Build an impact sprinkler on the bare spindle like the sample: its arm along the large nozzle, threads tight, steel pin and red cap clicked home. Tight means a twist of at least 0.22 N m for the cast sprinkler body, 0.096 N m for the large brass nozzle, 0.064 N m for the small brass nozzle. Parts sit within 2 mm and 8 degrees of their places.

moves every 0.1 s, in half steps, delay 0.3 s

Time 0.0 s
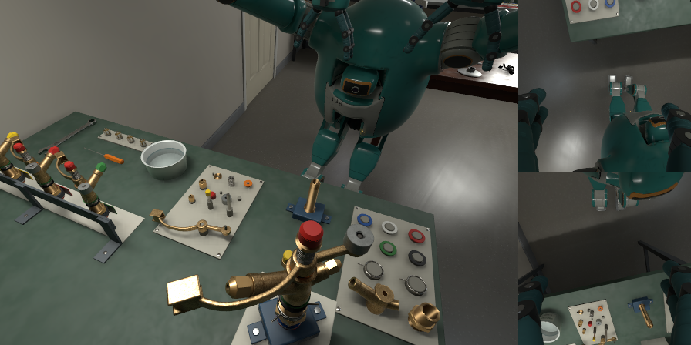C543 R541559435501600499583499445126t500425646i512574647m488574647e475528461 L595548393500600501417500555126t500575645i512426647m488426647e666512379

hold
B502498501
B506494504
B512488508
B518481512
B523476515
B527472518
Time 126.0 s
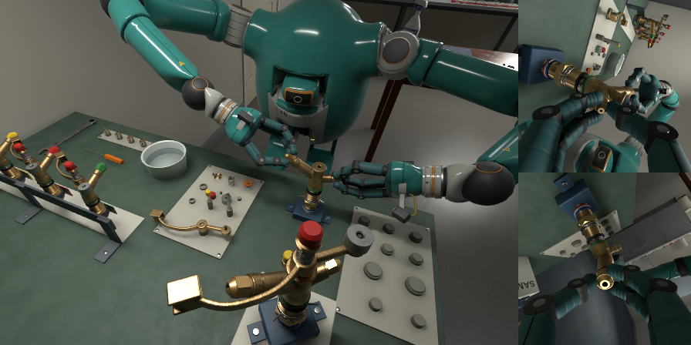C543 R513593362582543462557448564010t500484645i512510646m488513646e418533431 L541597350414534539465406505002t500510646i512491646m488491647e648568375

R506494500585542460500 L503502500410536540500
R504496501586544459500 L503502500411536541500
R504496501586544459500 L501502499411536541500
R507496501586542459500e528464491 L501502499411536541500e496540507
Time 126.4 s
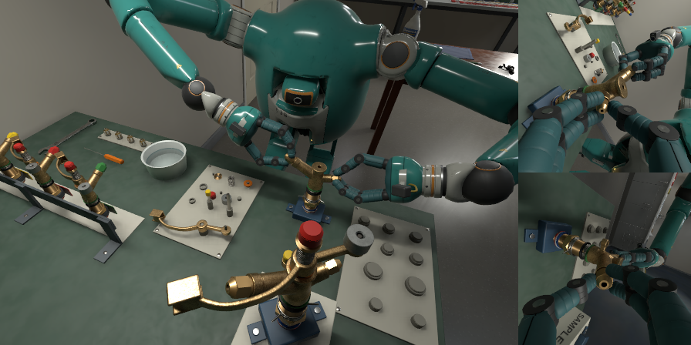C543 R514593362582543462549413507010t500483646i512509646m488512646e420529430 L541598350415534539497421562002t500511646i512491646m488492646e648572376

R506494503581540462500 L501502499417532538500
R504494501551524477500t500512496i500498499 L501502499448520524500
R504496501518508490500 L501500499480508509500
hold
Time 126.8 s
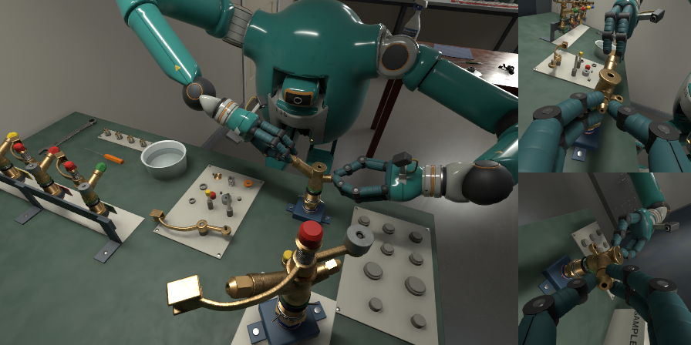C543 R514593362582543462513421440010t500484645i512509646m488512646e425523429 L541598351414534539534480592002t500511646i512491646m488492646e648581377

hold
R504492501t500508497i500498499m500495498 L503500497t500491497i500504499m500505498
R504492501497498500500t500503499i500499500m500498499 Lt500497499i500501499m500502499
R506492503494496503500t500499500i500501500m500501500 L503500497504498499500t500501500i500499500m500499500
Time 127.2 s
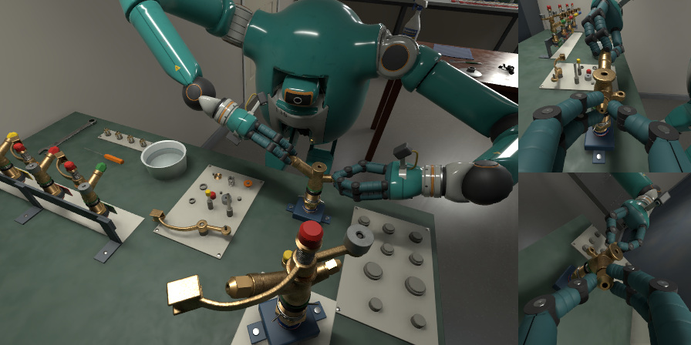C543 R514593362582543462503431428010t500484646i512510646m488513646e427521428 L541598351414534539540498591002t500511646i512491646m488492646e647585378

R504494501492494503500t500498500i500503500m500502500 L503500497510496496500t500502500i500498500m500498500
R503498500483492506500t500498499i500504500m500503500 L501500499517492491500t500503500i500497500m500497500
R501502499470486513500t500497499i500505500m500504500 L500500500530488487500t500504499i500496500m500496500
R501502499446474526500t500493499i500510500m500508500 L497498500555478476500t500509499i500489500m500489500
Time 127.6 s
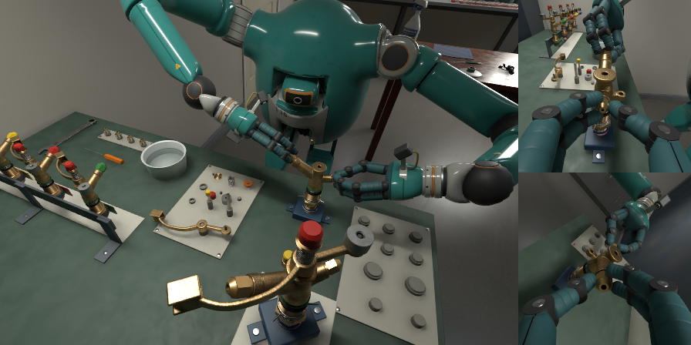C543 R514592363582543462505429430013t500482646i512510646m488514647e427520428 L542598350414534539540496592005t500513646i512490646m488491647e647585378

R499502499424462537500t500493500i500509501 L497498500578470465500t500507499i500488500e506456492
R499500499412456540500t500496500i500507501 L497498500586466462500i500493500m500493500
R499500499411454541500t500501500 L497498500588464460500t500501500i500498500
R499500499411456541500t500502500i500502500 L499496499589464459500i500501500
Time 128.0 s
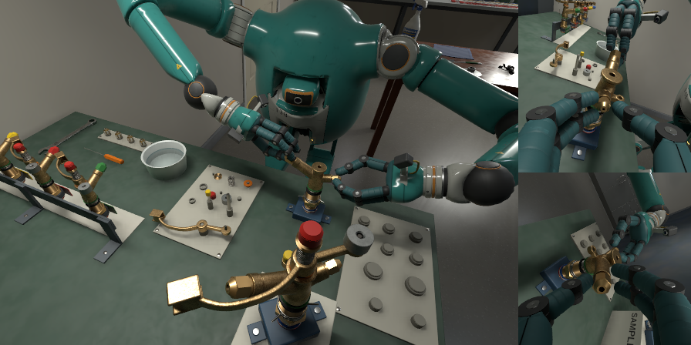C543 R515592362582542462524413456024t500477645i512517646m488520647e425523429 L542598350414534539525462589018t500519646i512483646m488485647e648581378

R500500500411456541500 L500498497589464459500
R500500500411454541500 L500500497589464459500
R499500499411454541500 L499500499588464460500
R499500499411456541500 L499500499588464460500e499468496
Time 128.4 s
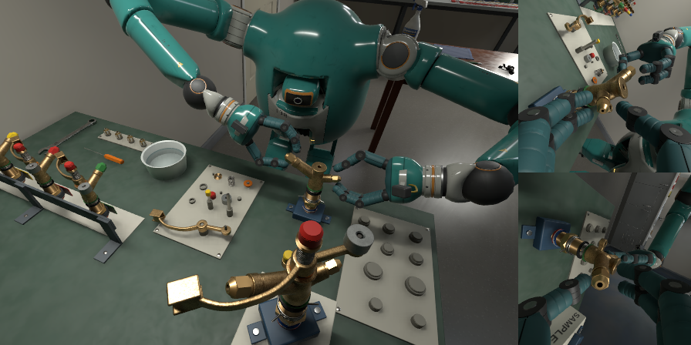C543 R514592362582542462554421529030t500476645i512522647m488523647e420529430 L541598350414534539486413547025t500522645i512479646m488480647e648573376

R500500500412456540500 L499500499589464459500
R501498501412454540500 L500500497589464459500
R500498500411454541500 L501502499588464460500
R500500500411456541500 L501502499589464459500
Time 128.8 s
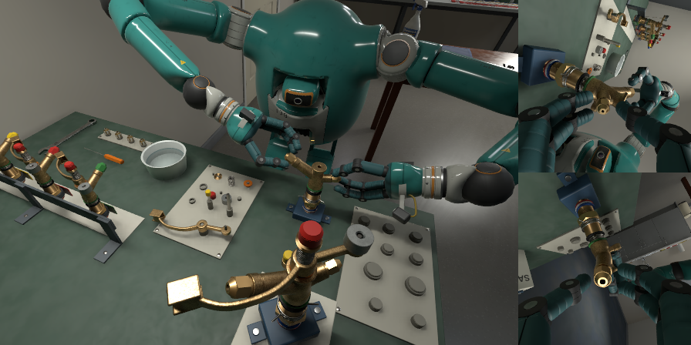C543 R514592362582542462550478584030t500476645i512523647m488523647e417535431 L541598350414534539455413478025t500522645i512479646m488480647e648566375

R500500500412456540500e496512501 L500502500589464459500
R500500500411454541500 L500502500589464459500
R501500501417456538500 L500502500589464459500
R501504501449474523500 L500506500590464460500
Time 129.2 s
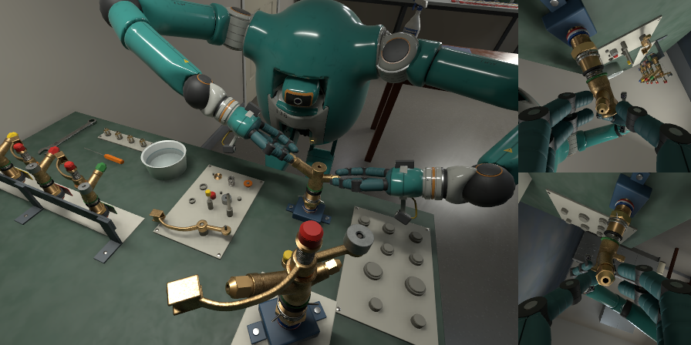C543 R514591362582542462515548586030t500476645i512523647m488523647e415539432 L541598349414534539450464421025t500522645i512479646m488480647e647562374

R500498500480492509500 L500500500589464459500
L501500501589464459500
L503500503588464460500
L500500503589464459500
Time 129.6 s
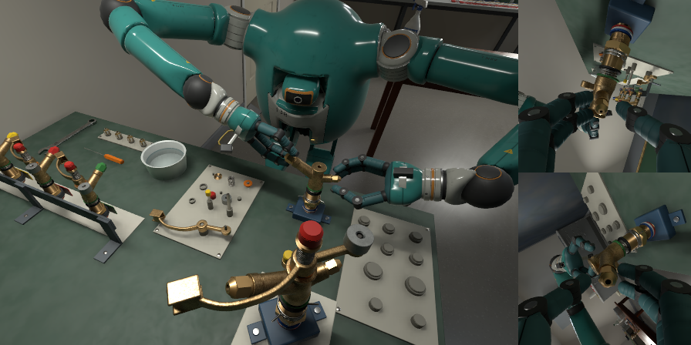C543 R515591362582542462482583553030t500476645i512523647m488523647e414542432 L541599349414534539474536410025t500522645i512479646m488480647e646559374

L500500503583468462500
L501500501551480477500
L501500499520492491500
hold
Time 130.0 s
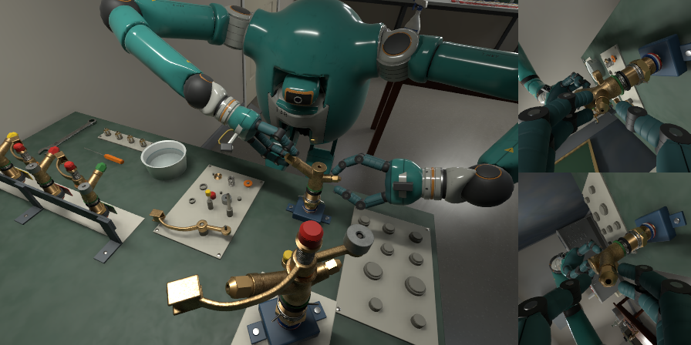C543 R515591362582542462482583553030t500476645i512523647m488523647e414542432 L541599350414535539512586451025t500522645i512479646m488480647e646556373

hold
R500500500508502497500t500504500i500496500m500496500 L500500500492502503500t500496500i500503500m500504500
R500500500514506494500i500495500m500495500 L500500500484506507500t500495500i500504500m500505500
R500500500516508493500t500505500i500495500m500495500 L500500500483506509500t500495500i500504500m500505500
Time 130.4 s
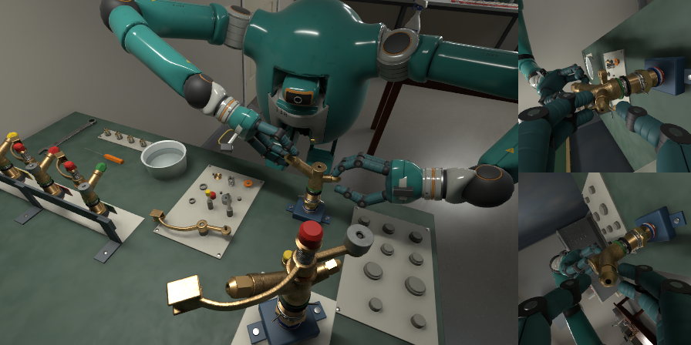C543 R515591362582542462482583553030t500476645i512523647m488523647e414542432 L542599350414534539521592466025t500522645i512479646m488480647e646555373

R500500500516508493500t500504500i500495500m500495500 L500500500484506507500t500495500i500504500m500505500e499496499
R500500500516508493500t500504500i500499500m500495500 L500500500484506507500t500495500i500504500m500505500
R500498500514508492500t500504500m500495500 L500500500484506507500t500495500i500504500m500505500
R500498500513506493500t500504500i500501500m500495500 L500500500486506506500t500495500i500504500m500505500
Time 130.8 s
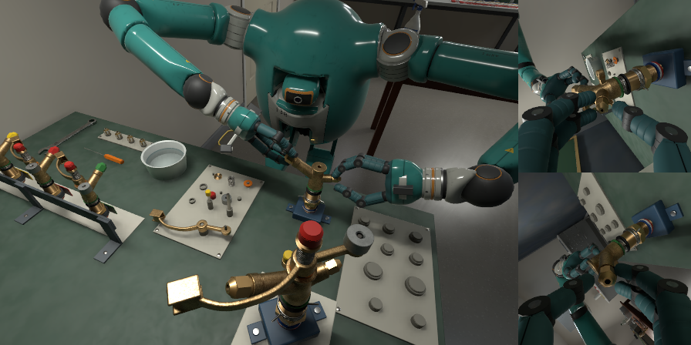C543 R514591362582542462488578561021t500481645i512519647m488518647e414541432 L542599350414534538516589456016t500517645i512483646m488484647e646555373

R501500501514506494500t500504500m500495500 L500500500486506506500t500495500i500504500m500506500
R501500501521510490500t500499500m500495500 L500500500479510510500t500501500i500504501m500506500
R501500501533516484500t500499500m500495500 L499500501466514517500i500504500m500507499
R500500500555528476500m500495500 L499500501442522527500t500501499i500505500
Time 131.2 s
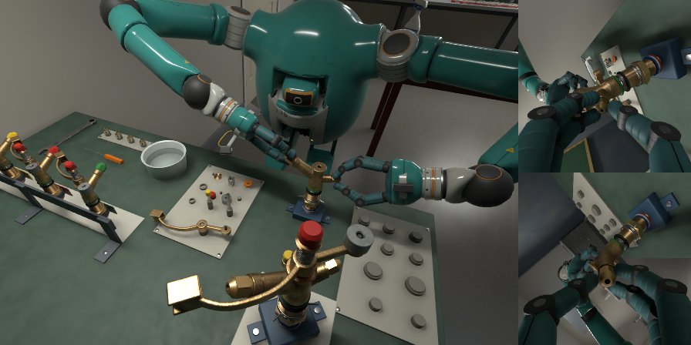C543 R514591362582542462496571570014t500485645i512519647m488513647e414541432 L542599349414535538510584446007t500512646i512487646m488489647e646555373

R499500499575538467500m500495500 L500502500422530535500t500493498i500502499m500504498
R499502499583542462500t500506498i500495498m500497498 L499502499414536538500t500487495i500505497m500506497
R499502499585544460500t500511496i500491497m500494496 L499502499411536538500t500482493i500509496m500510495
R500502500585544460500t500516493i500488496m500491495 L499500499411536541500i500510495m500512494e500510500
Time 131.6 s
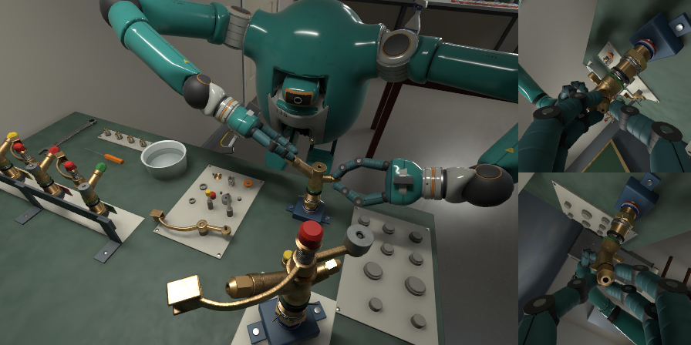C543 R514591362582542462518544588012t500484646i512519647m488508647e415539432 L541598350414534538489561421005t500514646i512490647m488492648e646556374

R501502504586542462500t500514494 L500500500411536541500m500513494
R503502506586542462500t500514494 L501500501411534538500t500486493
R504502507585542460500 L501500501411534538500
R506500508585542460500 L501500501411536541500
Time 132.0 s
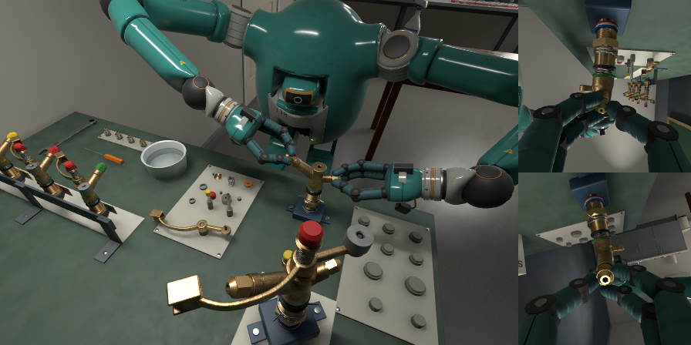C543 R514592361582542461553468578004t500486645i512515646m488499643e418534431 L541598349414534539454484413001t500510645i512490646m488492647e646560374

R507500510586540459500 L501500501411536541500
R508498511586540459500 L501500501410536540500e501520501
R508494511585540460500 L501502501410534540500
R511494511585540460500e525462494 L503502500411534541500
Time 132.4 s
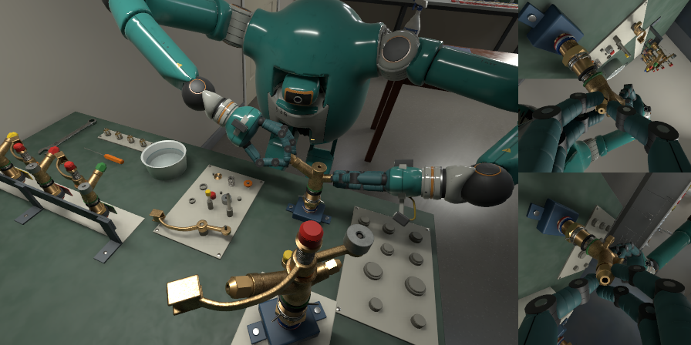C543 R513592361582542461555422530003t500486645i512515646m488498642e419531430 L541598350414534539450430450001t500510645i512491646m488492647e647563374

R511492511578538462500 L503502500417532538500m500510496e501524504
R513490510549522473500i500492497m500501500 L503502500448522524500
R511488508517506489500 L501500499480508509500
Li500512495m500507497
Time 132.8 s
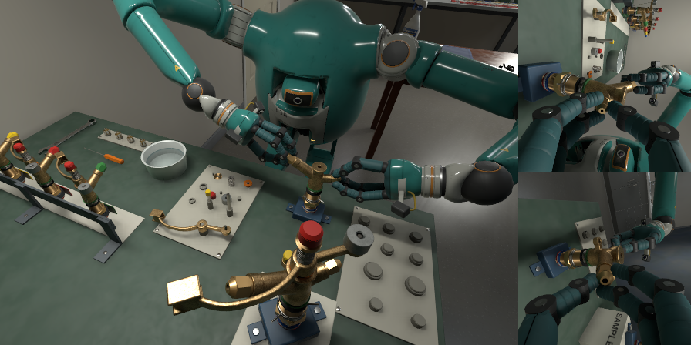C543 R513593361581543461528412460003t500486645i512515646m488497642e423525429 L541598350414534539471406518002t500511646i512491646m488494646e648568375

hold
R513488507503498497500
R513488507524510487500
R513486507542520477500
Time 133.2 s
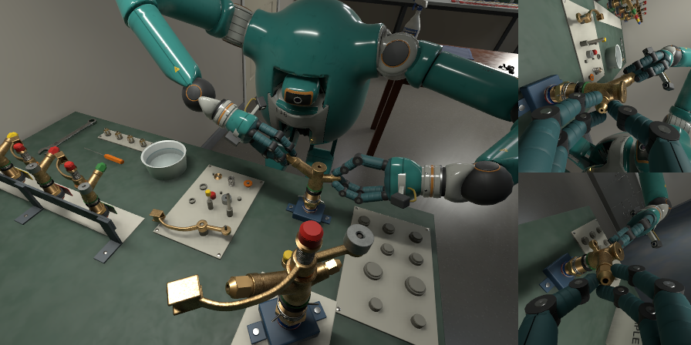C543 R513594361581543461517418445003t500486645i512515646m488497642e425523429 L541598350414534539479408534002t500511646i512489646m488495646e648570376

R513486507533514482500
hold
R511486506500498497500
hold
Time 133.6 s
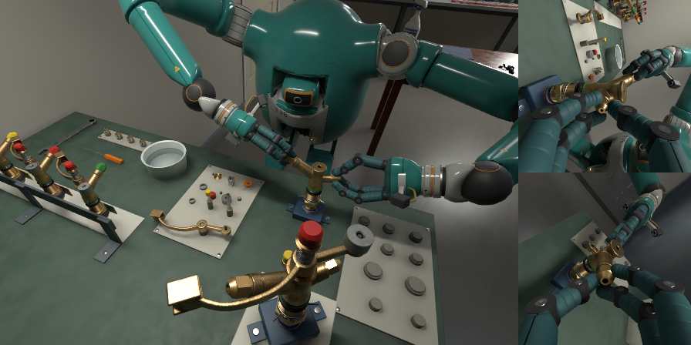C543 R513594362581544461502432427003t500486645i512515646m488497641e427521428 L541598350414534539479408534002t500511646i512489646m488495646e648570376

R511484506501498496500
R513484504528512483500
R514484506549524473500e508490500
R513484504538518479500e503494503 Lt500484493m500506498
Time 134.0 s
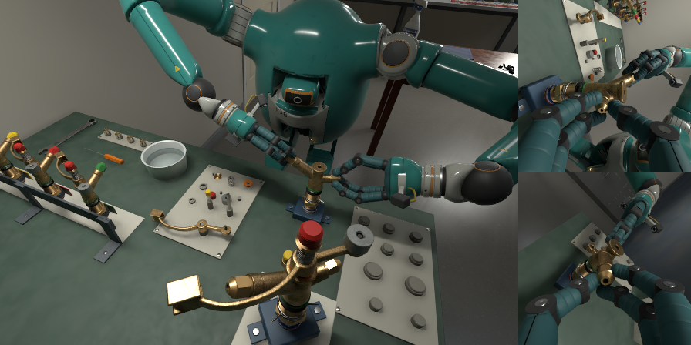C543 R513594362581544461501433426003t500486645i512515646m488498642e427521428 L541598350414534539479408534002t500511646i512489646m488495646e648570376

hold
hold
hold
R511482503523510486500e501496501
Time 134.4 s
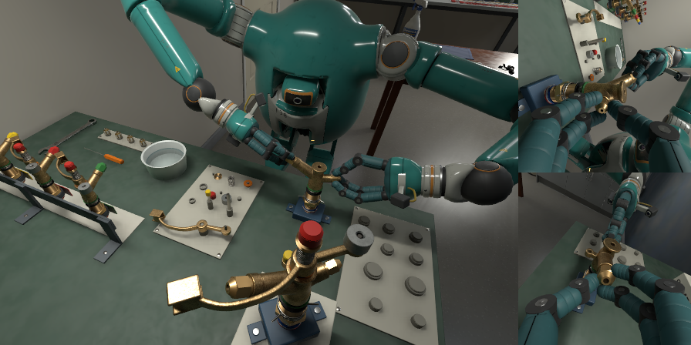C543 R513594362581544462482456412003t500486645i512515646m488498642e428520428 L541598350414534539479408534002t500511646i512489646m488495647e648570376

R513482501545522475500e504492501
R513482501533516482500e507488501
R511482500511504492500e504492501
Re501496501
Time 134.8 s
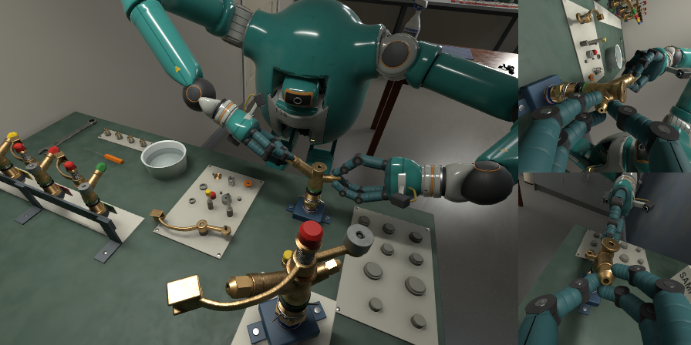C543 R513594362581544462471474408003t500486645i512515646m488498642e428519428 L541597350414534539479408534002t500511646i512489646m488495647e648570376

hold
R510482499497498497500
R510482499508504492500
R510482499518510487500e496500504
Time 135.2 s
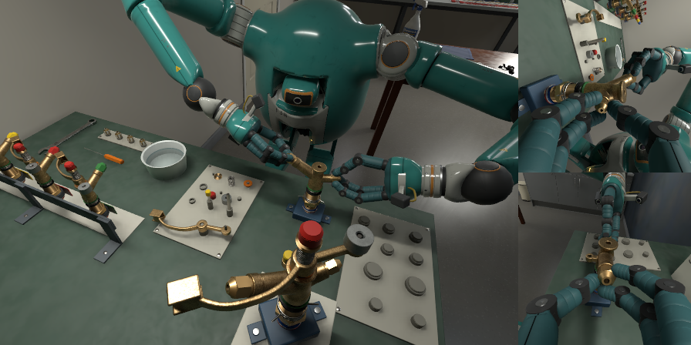C543 R513594363581544462467481407003t500487645i512516646m488499642e429519428 L541597350414534539479408534002t500511646i512489646m488495647e648570376

R510482499514506489500
hold
hold
R511482497510506493500
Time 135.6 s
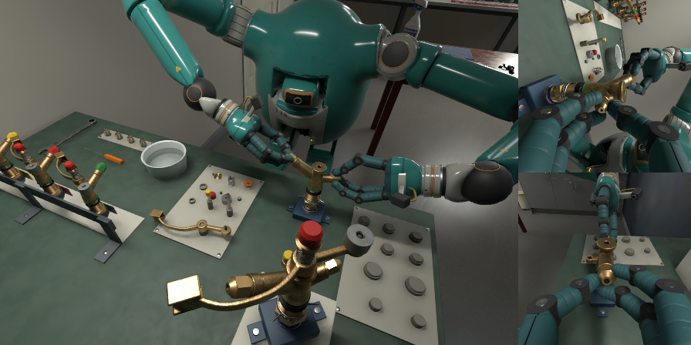C543 R513594363582544462462491408004t500487645i512516646m488499642e428520428 L541597350414534539479408534002t500511646i512489646m488495647e648570376

R511482497521512487500
R508482497516508490500e504494501
Re500498503
hold
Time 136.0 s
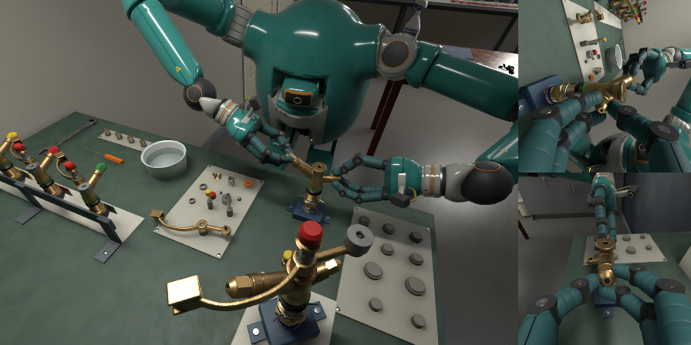C543 R514594363582544462458500409004t500487645i512516646m488500643e428520428 L541597350414534539479408534002t500511646i512489646m488495647e648570376

hold
R510484496497502497500 L501502496500502500500
R511484500497506497500 L500502494500506500500
R511484500497506497500 L499502493500508500500t500484492i500513494m500505497
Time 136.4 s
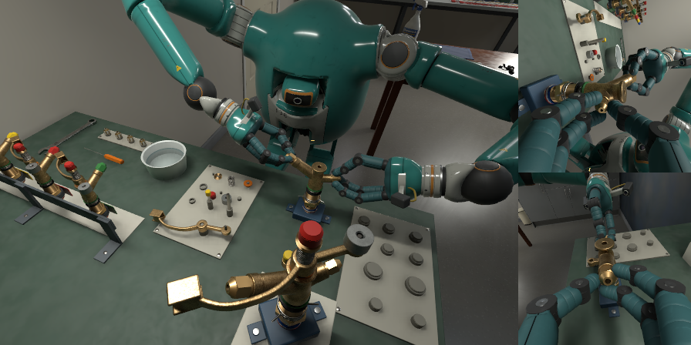C543 R514594363582544462456505411005t500487645i512516646m488501643e428519428 L541597350414534539479408534002t500511646i512489646m488495647e648570376

R511484500496504499500 L499502493500506500500
R511484500496502499500
Rt500512495i500488496m500495499
hold
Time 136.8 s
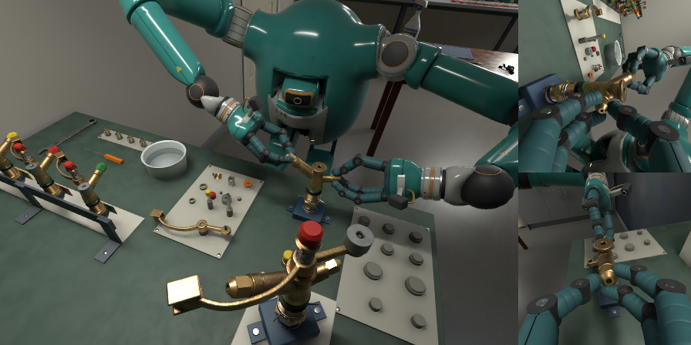C543 R514594363580544458451506413005t500488645i512517646m488503643e425523430 L541598350417534544481408535002t500511646i512490646m488495646e646572374

hold
R508482492497492497500t500505498i500493498m500497499 L501500496499492499500t500492496i500506497m500502499
R504484490497484497500t500500499i500499500m500500499 L504500499499486499500t500500501i500501500m500501500
Rt500499500i500502500m500502500 Lt500502500i500499500m500498500
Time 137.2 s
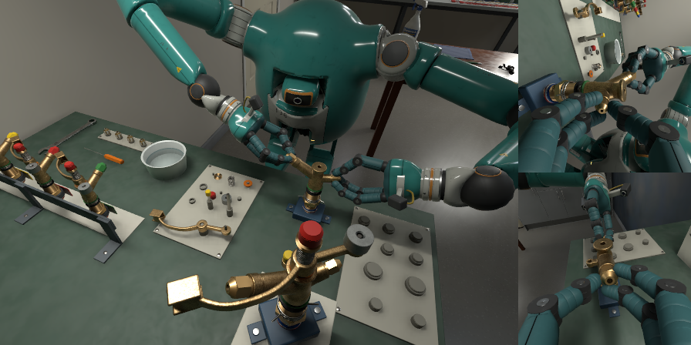C543 R514594364579543457450506413005t500488645i512518647m488503644e424523430 L541598350417534544481408535002t500511646i512490646m488495646e646572374

R506482494496494499500t500499499i500504500m500504500 L503500497t500502500i500498500m500497500
R501480496t500498500i500505500m500506501 L506498494500498500500t500503499i500497500m500495500
R496478499t500497500i500505500m500506501e493492513 L514494492t500507499i500492500m500487500
R480470506t500497500i500502500m500507501e483488528 L528488486t500512499i500488500m500480500
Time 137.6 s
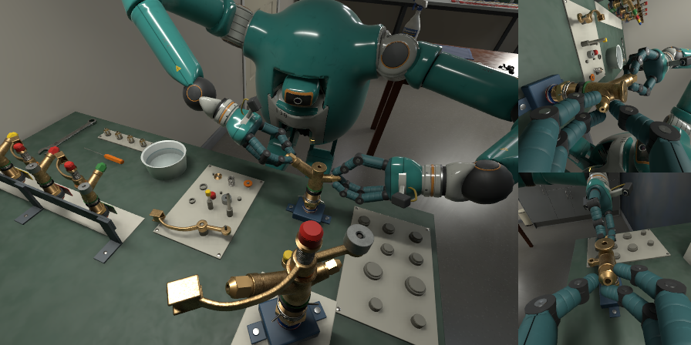C543 R514594363582543463456506410008t500485645i512519647m488502643e428519428 L541598350414534539479409534006t500514646i512488646m488494646e648570376

R466466514494496503500i500498500m500506501e480482540 L541482482t500509500i500492500
R456478510487488518500i500496500m500503500e492472537 L565474472504500499500t500504500m500492500
R445508504482480538500t500499500m500507501e511462523 L586466462508498497500m500499500
R441520494472468557500t500499500m500507502e538448507 L596464455513496496500m500502500
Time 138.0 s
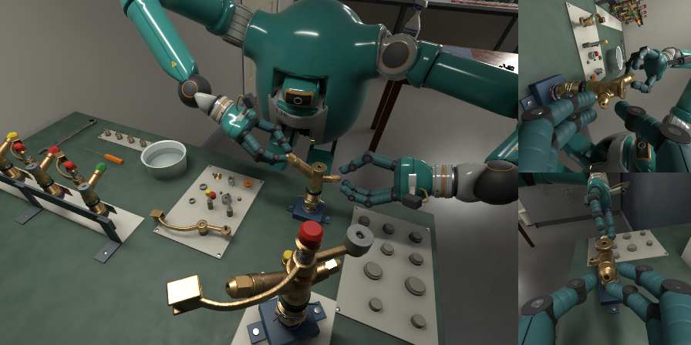C543 R509589364582543463457505410017t500482645i512523647m488509644e426517433 L547595347414535538478409534029t500524645i512478646m488478646e650567378

R441528492469454571500m500507502e555444496 L593464457514496494500
R438536489472444576500t500499500e562456483 L579470466514498494500
R435540486475440576500e559470474 L558476473510498496500
R434540485480434571500e549486467 L530488484506500497500
